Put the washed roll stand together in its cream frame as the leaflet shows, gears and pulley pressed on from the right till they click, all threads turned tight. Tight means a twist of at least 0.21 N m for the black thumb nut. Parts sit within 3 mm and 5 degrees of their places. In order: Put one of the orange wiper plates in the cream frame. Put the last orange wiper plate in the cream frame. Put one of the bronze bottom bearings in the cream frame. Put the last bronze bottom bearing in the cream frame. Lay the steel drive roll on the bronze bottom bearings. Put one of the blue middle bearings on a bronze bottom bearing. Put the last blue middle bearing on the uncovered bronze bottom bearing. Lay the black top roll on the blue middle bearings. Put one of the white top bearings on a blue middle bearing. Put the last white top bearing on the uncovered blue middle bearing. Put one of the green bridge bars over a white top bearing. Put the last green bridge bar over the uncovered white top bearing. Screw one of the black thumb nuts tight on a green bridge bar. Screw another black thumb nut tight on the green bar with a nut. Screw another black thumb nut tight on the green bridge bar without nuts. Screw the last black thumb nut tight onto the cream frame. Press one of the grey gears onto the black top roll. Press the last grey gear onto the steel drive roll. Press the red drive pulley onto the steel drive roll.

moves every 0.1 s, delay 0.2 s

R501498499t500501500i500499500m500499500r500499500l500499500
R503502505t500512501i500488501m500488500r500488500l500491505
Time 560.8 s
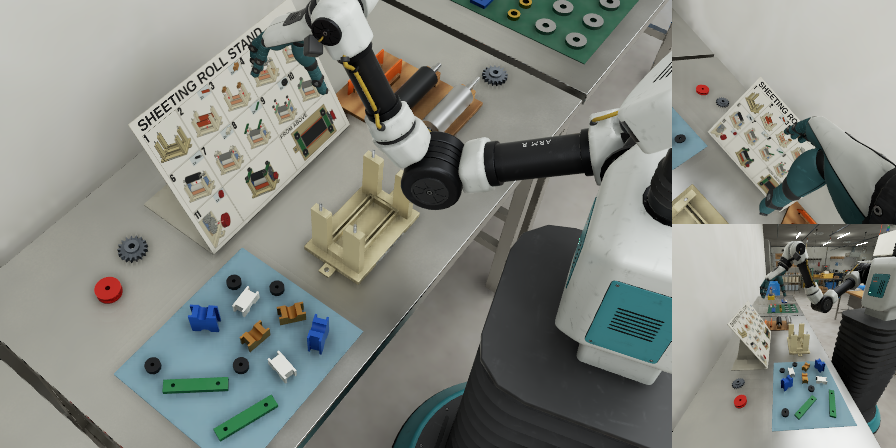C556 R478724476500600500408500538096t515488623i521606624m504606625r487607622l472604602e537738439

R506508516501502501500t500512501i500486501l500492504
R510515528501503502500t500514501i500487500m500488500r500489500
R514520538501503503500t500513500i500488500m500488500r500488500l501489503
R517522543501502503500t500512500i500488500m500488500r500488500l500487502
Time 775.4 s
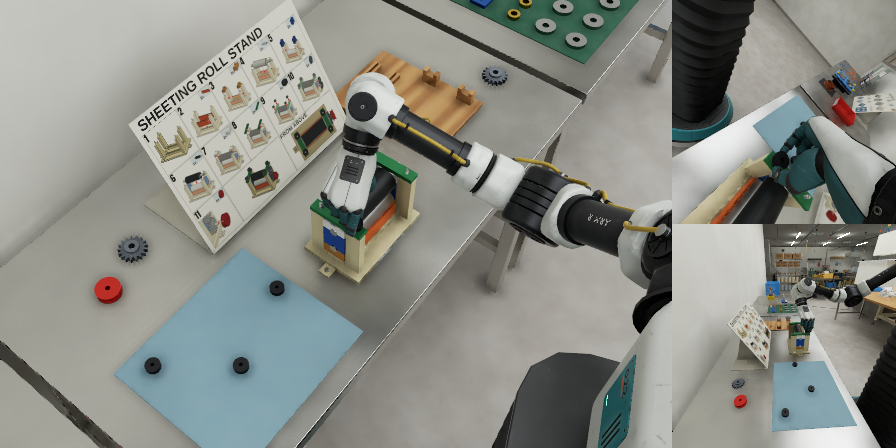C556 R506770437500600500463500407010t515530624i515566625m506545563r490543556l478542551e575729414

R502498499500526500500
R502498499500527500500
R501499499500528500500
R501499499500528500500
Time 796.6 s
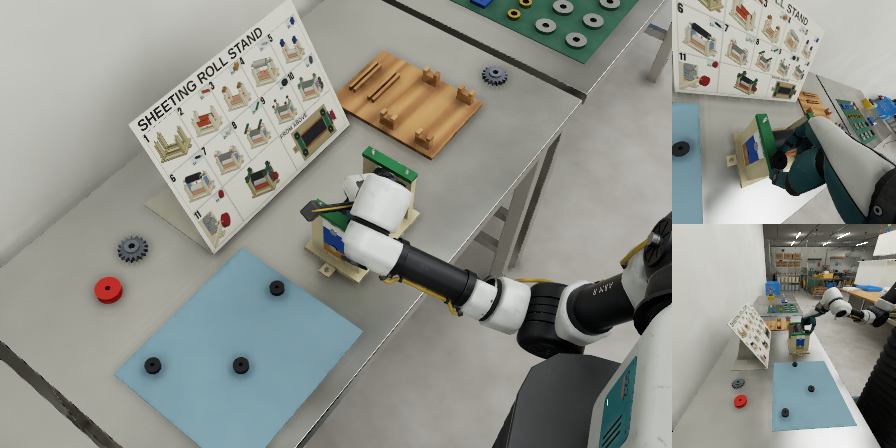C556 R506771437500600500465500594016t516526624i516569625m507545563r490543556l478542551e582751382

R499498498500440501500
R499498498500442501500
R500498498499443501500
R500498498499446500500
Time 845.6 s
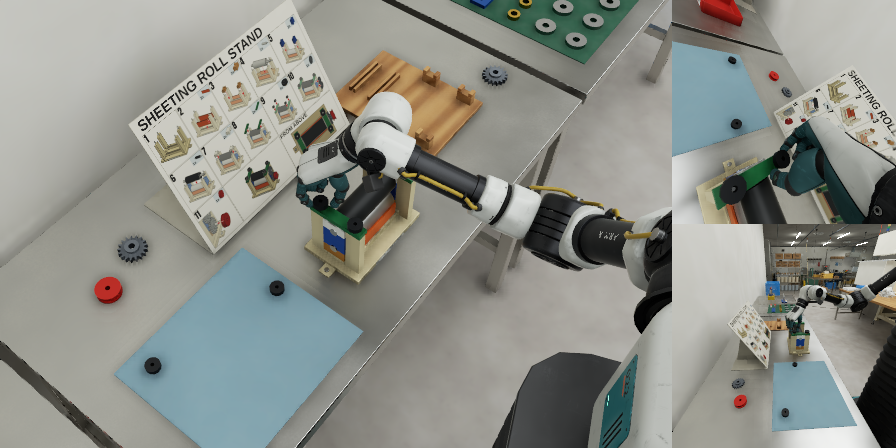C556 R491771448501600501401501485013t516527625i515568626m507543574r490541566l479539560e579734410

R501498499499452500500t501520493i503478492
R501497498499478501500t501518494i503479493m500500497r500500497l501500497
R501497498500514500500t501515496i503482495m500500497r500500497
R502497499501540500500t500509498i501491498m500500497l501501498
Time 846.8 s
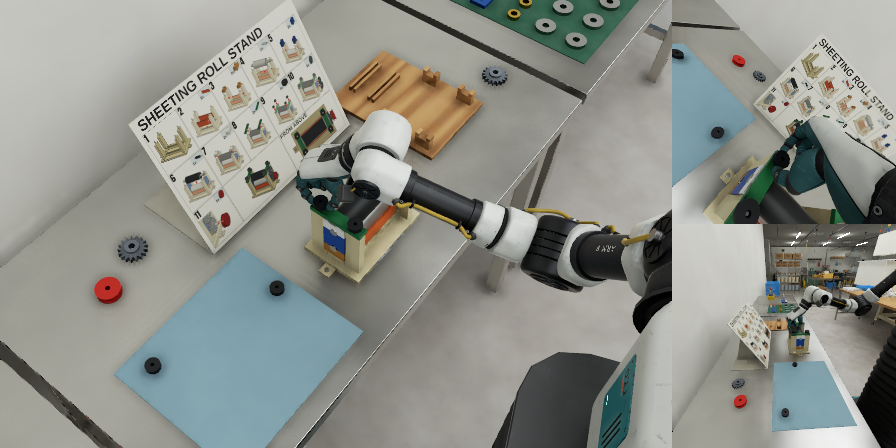C556 R491771448501600499419501559010t516530623i516566625m507544564r490542557l479541552e578743397

R500497499502560499500r499501499
R500497499501560499500t501518495i502481494
R501497499501560499500t501511497i501489497m500501499r500501499l500500499
R501498499501561499500t501506498i500494498
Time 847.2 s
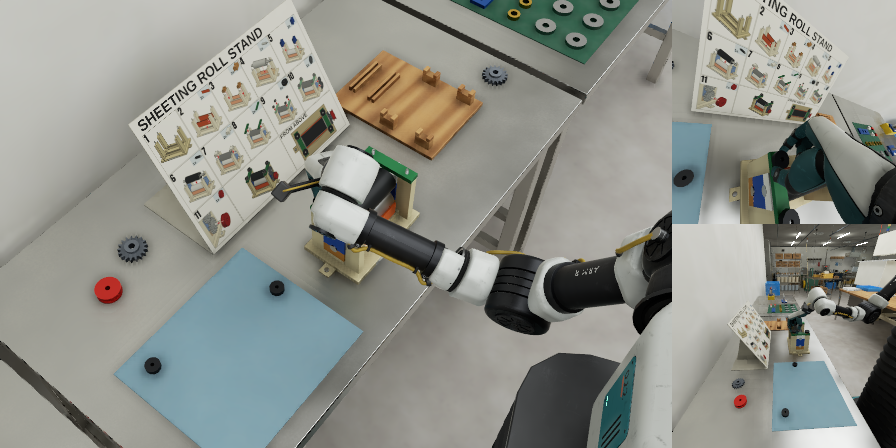C556 R491771448500600499488501599010t515530624i516565625m507545563r490543556l478542551e561744384

R501497499501558499500t501504499i500497499
R501497499501551500500t500501500i500499500m500499501r500499500l500500501
R502497499501545500500t500499500i500502500
R502498499500520500500t501497500i501504500
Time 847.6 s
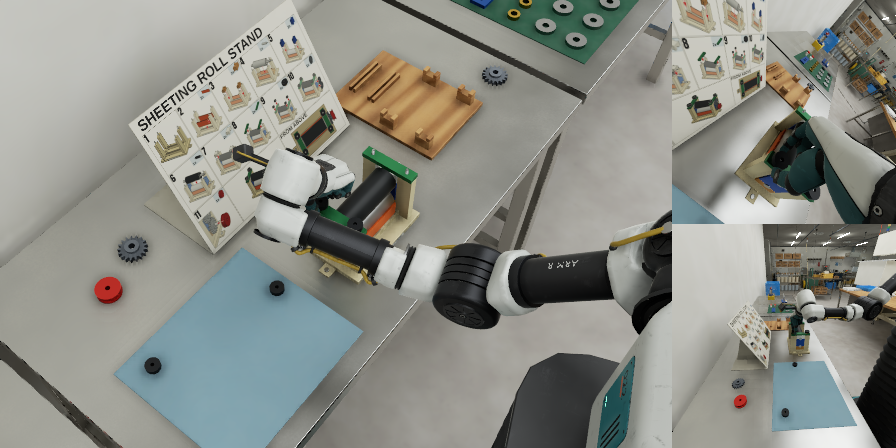C556 R491771448500600500563500578013t515528624i516566625m507545562r490543555l478542551e542731384

R501498499500487500500i500504500
R501499499500462500500t501499500i500501500
R501498498500450500500
R501498498500443500500t500499500i499500500m500499504r500498502l501498502
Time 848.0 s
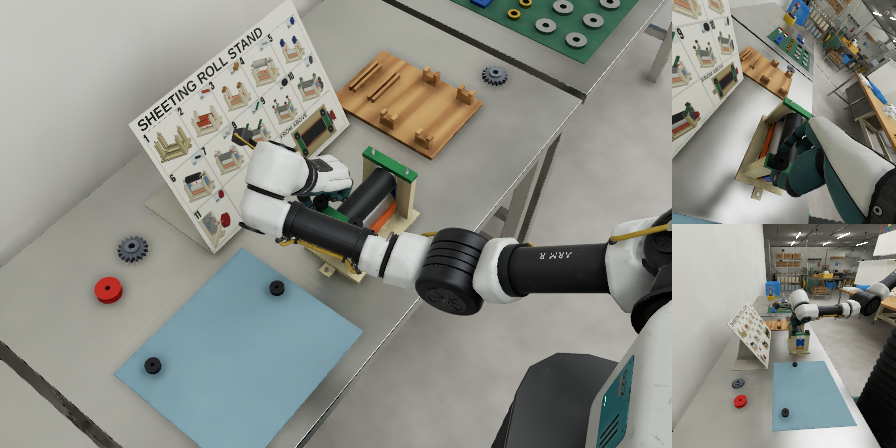C556 R491771449500600500560500580017t516525624i516569625m507545563r490542556l478542551e543732384

R501498499500440500500m500500506r500499506l501499503
R501498500500440500500m500500506r500499505l501498505
R500498499500439501500m500500506l500499503
R500499499500439501500m500500502r500500502
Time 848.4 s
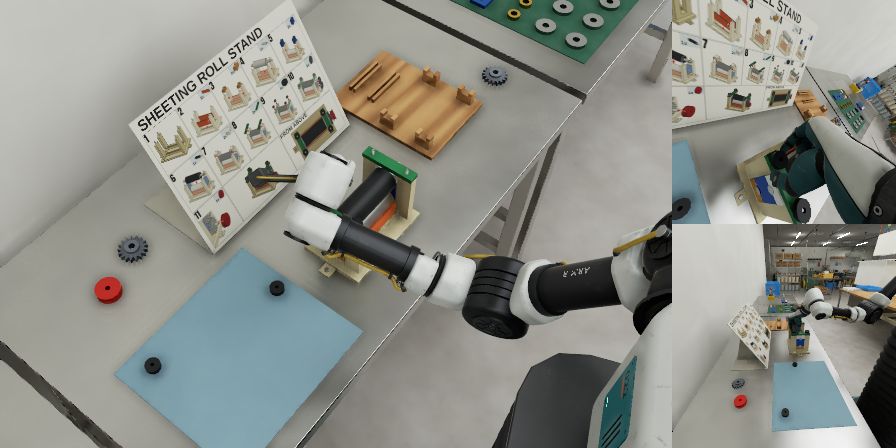C556 R491771449501600500484500599017t515524624i515569625m507544569r490541561l478540555e562744385

R500498498500441501500m499500502r500500502l500500502
R500498498499442501500m499500502r500500502
R500498498499444501500r500500502l501500502
R500498499499446500500t500501500m500500502r500500503l501500502
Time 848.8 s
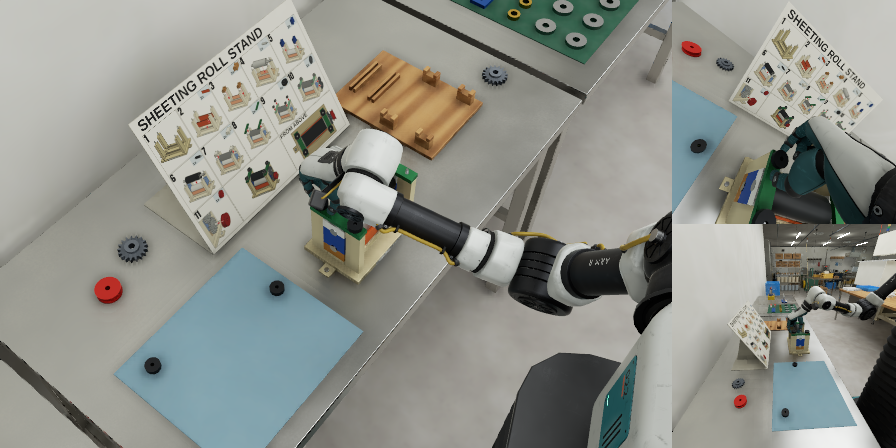C556 R491771448501600501417501555017t515524624i515569625m506544572r490541563l478539557e578743398

R500498499498449500500t500504500i500496500
R500497499498449500500i499500500
R500497499498450501500t499500500i500499500
R500498500499451501500t500505499i501493499m500500499r500500499
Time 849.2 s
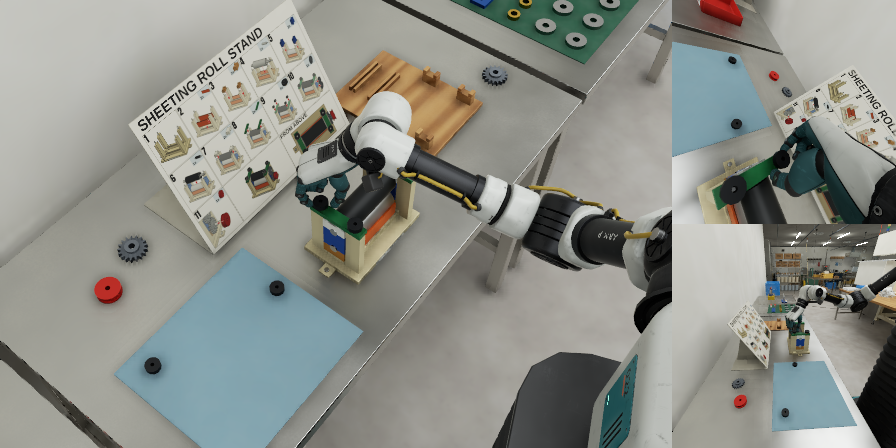C556 R491771448502600501401502485014t516527624i515569626m506543574r490541566l479539559e579734410

R500497500499452500500t501514496i502484496m500500497r500500497l500500497
R500497498499478500500t502522493i503477492
R501497497499514500500t501519494i503477492m500500497r500500497l501500497
R503497498500540500500t501521493m500500497r500500497l501501498
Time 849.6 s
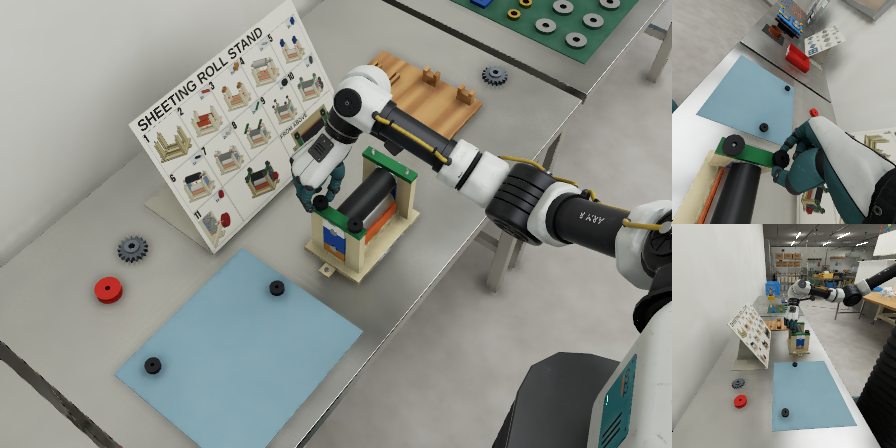C556 R490771449501600500424501435010t516530624i515566625m506544571r490541563l479539557e565725413

R503497498501549501500m500500497l501501498
R502497498501550501500m500500497r500500497l500500498
R500497498500551501500t503519494i504478493m500500497l500500498
R500497499500552500500m500500497r500501497l500500498
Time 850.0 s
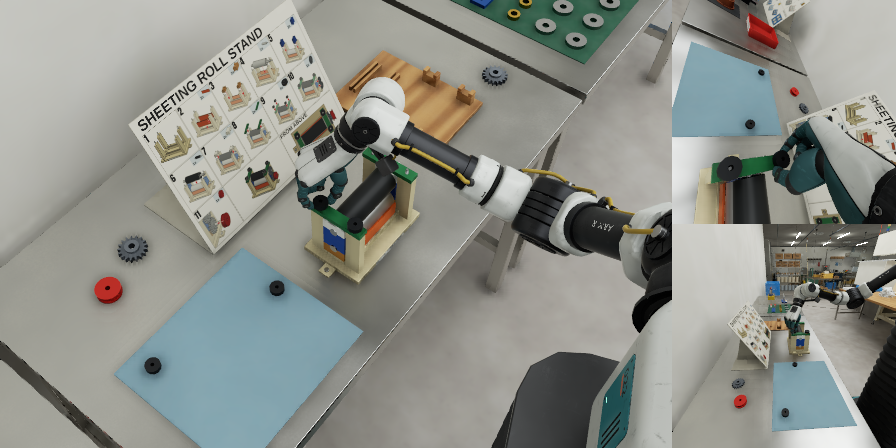C556 R491771448501600500401501489009t514531623i515567625m506544568r490540560l479540554e580735410

R500497499501554500500
R500497499501556500500t502518494i503479493m500501498r500501498l500501498
R500497498501558500500
R500498499501560500500t502517495i502481494m500501498r499501499
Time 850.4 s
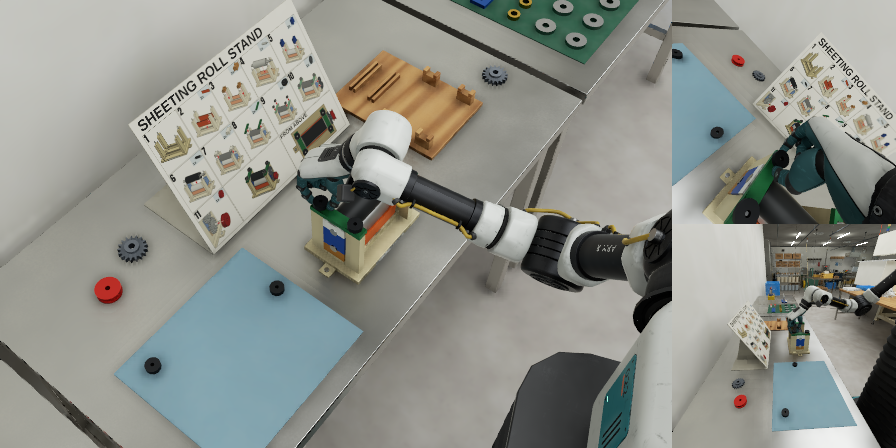C556 R491771448500600499419501558010t515531624i516566625m506544565r490541558l479540552e578743397

R500497499502561499500r499501499l500501499
R500497499502560499500
R500497499501561499500t501517494i502482494r500501499
R500497499501561499500t501516495i502484495
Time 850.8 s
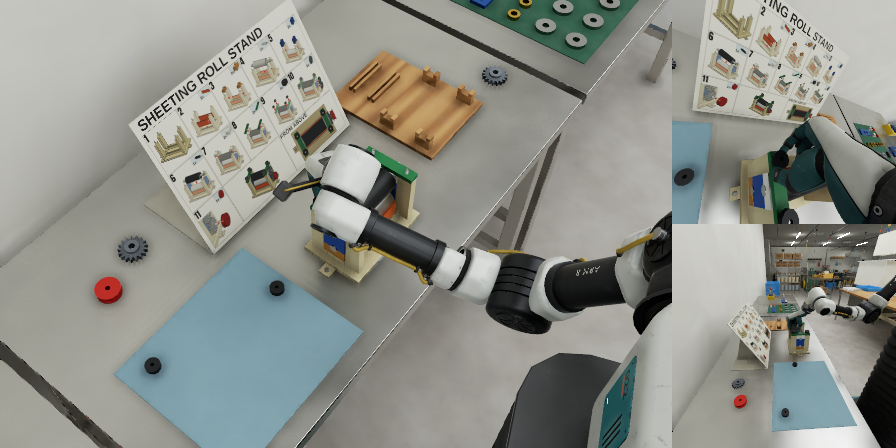C556 R491771448500600499488501599011t516530624i516566625m506545563r490542556l478542551e561744384

R501497499501559499500t500509498i501491498
R501497499501552499500t500501500i500499500r500499500
R501497500501546499500t500499500i500502500
R501497499500532499500t501498500i500504500
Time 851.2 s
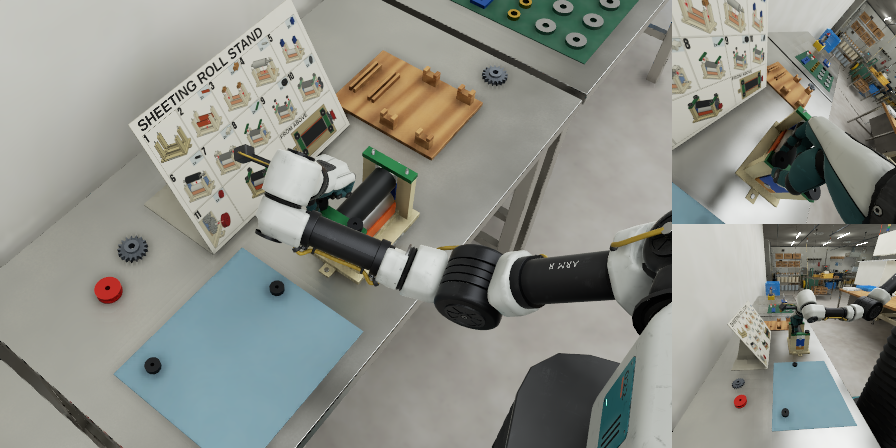C556 R490771448500600500563500578012t515528624i515566625m506545563r490543556l478542551e542731384

R502497499500516500500
R502498499500504500500i501501500
Ri500499500
Ri500499500
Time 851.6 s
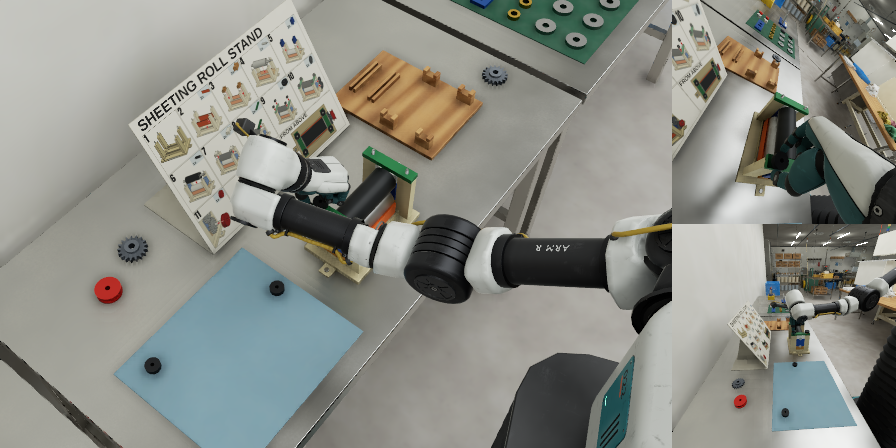C556 R491771448500600500583500556017t515525625i516569625m506545563r490542556l478542551e535722387

R500498498500495500500
R500498499500479500500t501502499
R501498499500464500500
R502498498500454500500t501501499
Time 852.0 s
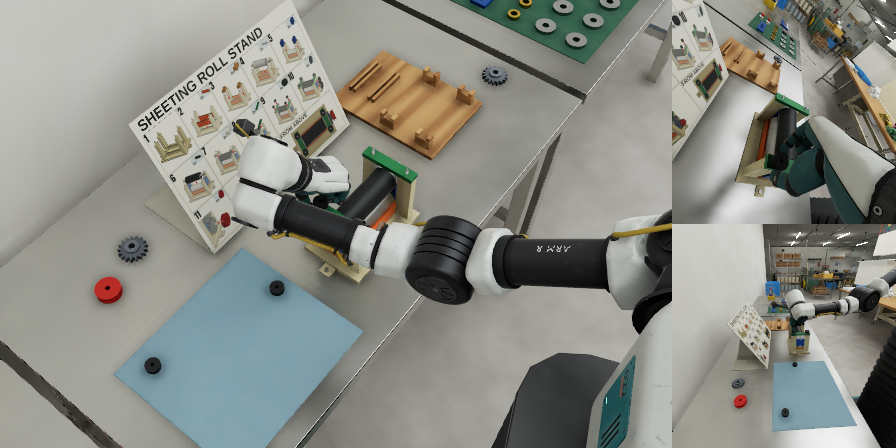C556 R490771449500600500576500565016t515525624i515569625m506545563r490542556l478542551e538725386

R502498498500447500500
R501498499500442500500
R501498499500441500500
R500499499500440501500t499500501
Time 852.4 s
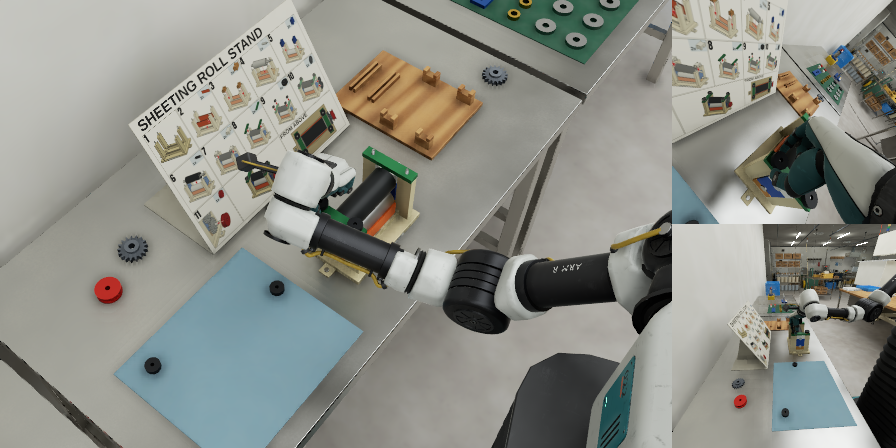C556 R491771448501600500515500599016t517526624i515569625m506545563r490542556l478542551e554740383

R500499499500440501500t499498501m500499503r500499502l500499501
R500498499500440501500i500501500m500499507r500499503l500499503
R500498498499442501500m500498507r500499507l501498506
R500498498499444501500m500500506
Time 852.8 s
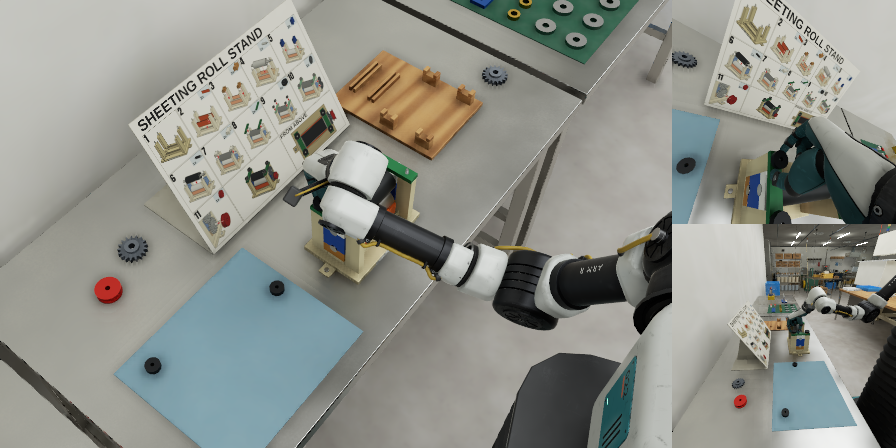C556 R491771449501600501436500577017t516524624i515569625m506544566r490541558l478541552e573745392

R500497499499445501500m500500502r500500504l500500503
R500498499499447500500t499505500i499496500m500501504r500500504l500499504
R500498499498449500500i499498500
R500498499498450500500t500506499i501494499m500500502r500500501l501500502
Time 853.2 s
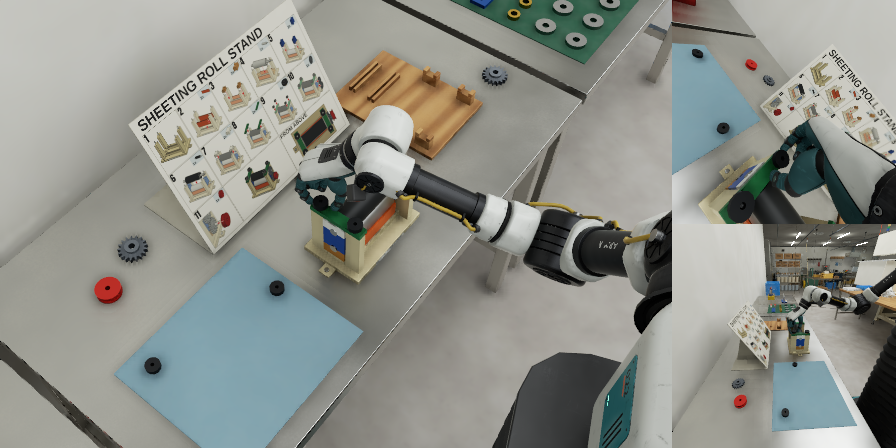C556 R491771448501600502401501511017t515525624i515570625m506543572r490540564l478540558e582738407

R500497500498450500500t501511497i502488497m500500498r500500497l501501498
R500497500499451500500t502518494i503480494m500500497
R500497499499463501500t501518494i503480493m500500497r500500497l501500497
R501497498499496501500t501519494i503478493m500500497r500500497l500500498
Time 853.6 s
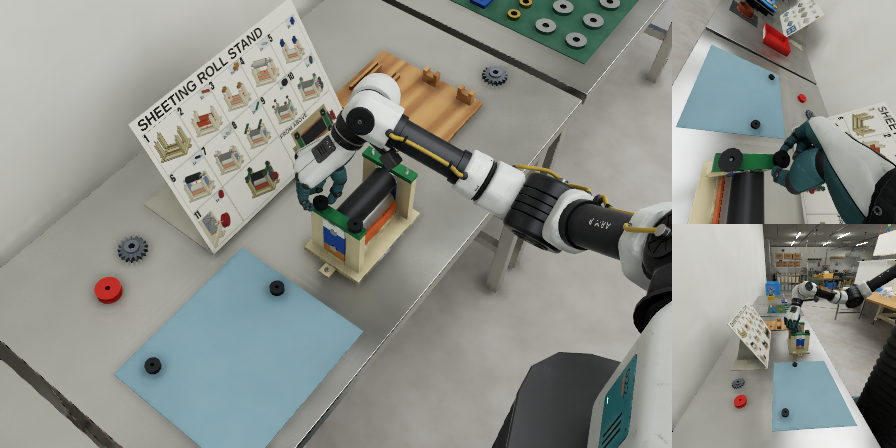C556 R491772449501600501416502446009t516531624i515567625m506544572r490540563l479540558e570728413

R501497498500528500500t500520493m500500497l500500498
R502496498501545500500m500500497r500500497l500500498
R501497499500549501500t502520493i503480493m500500497l500501498
R501497499500550501500t503518494i503480494m500500497r500501497l500501498
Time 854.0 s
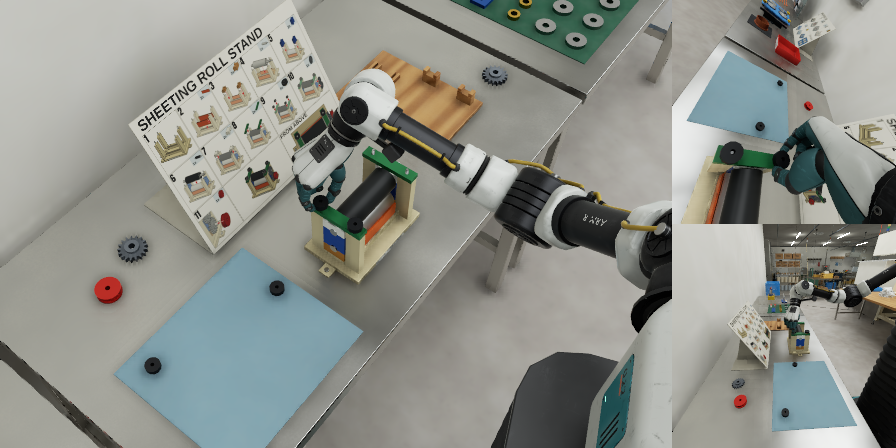C556 R491771448501600500407501464009t514531624i515566625m507544568r490540560l479540555e575731412

R500497499501551500500t503516495i503482494m500500497l500501498
R500497499501552500500t503515495r500501498l500501498
R500497499501554500500t502514496i503484495m500501498l500501498
R501497499501557500500r500501499
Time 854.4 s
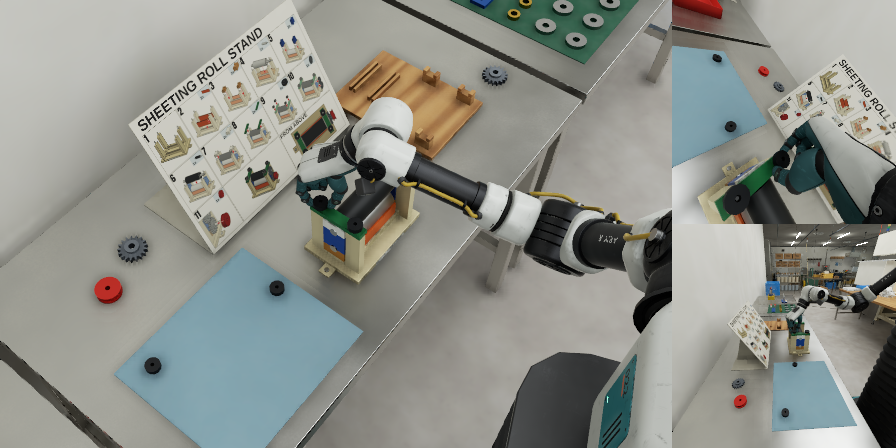C556 R491771448501600500406501533009t515531624i515566625m507544564r490541557l478541552e581740403

R501497499501559500500
R501497499501560499500t501516495i501484495r499501499
R501497500501560499500
R501497500501560499500
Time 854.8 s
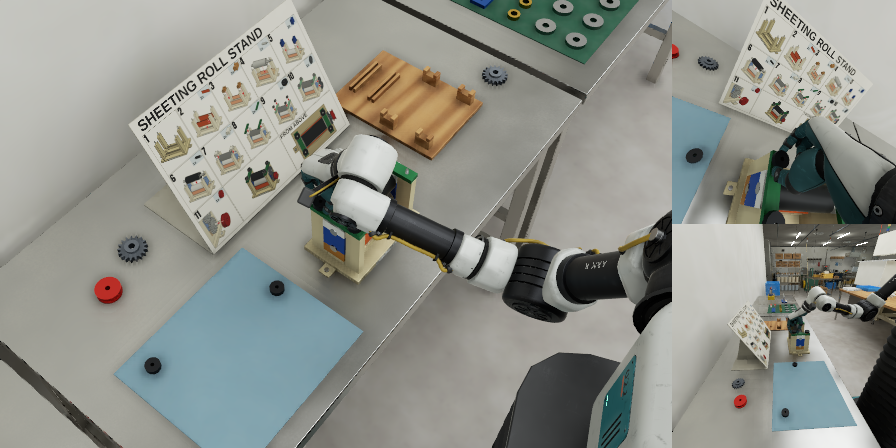C556 R491771448500600499459501591010t515530624i516566625m507545563r490542556l478542551e568745388

R501497500501560499500
R502497500501560499500t502513496i502488496r500501500
R502497499501555499500t501505499i501495499
R502496499501549499500t500499500i500501500r500499500
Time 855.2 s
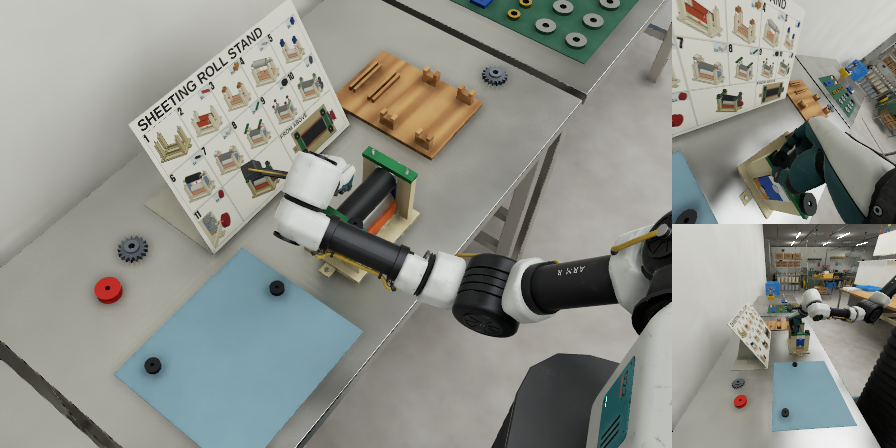C556 R490772448500600499540501592010t515530624i515565625m507545563r490542556l478542551e548736383

R502496499501535499500t500498500i500504500r500499500
R501497499500503500500
R501498499500473500500
R502499498500455500500i499500500
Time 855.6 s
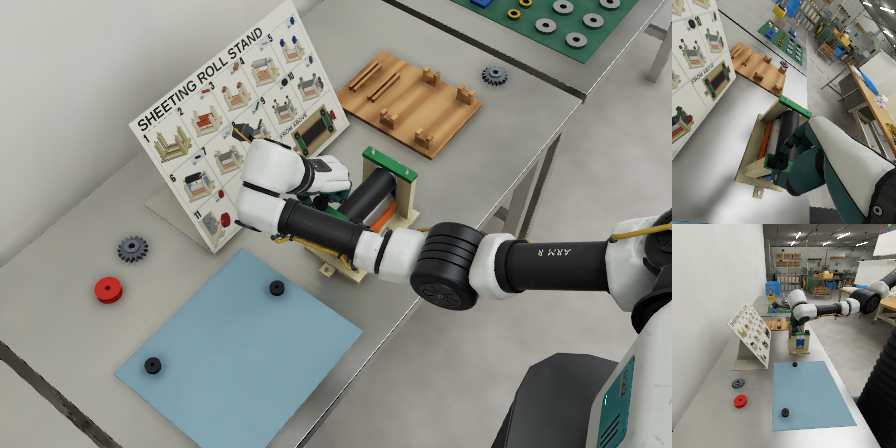C556 R490771449501600500575500566015t515526624i516568625m507545563r490542556l478542551e538726386

R501499498500446500500
R501499499500441500500i500499500
R501498499500440500500
R500498499500439501500
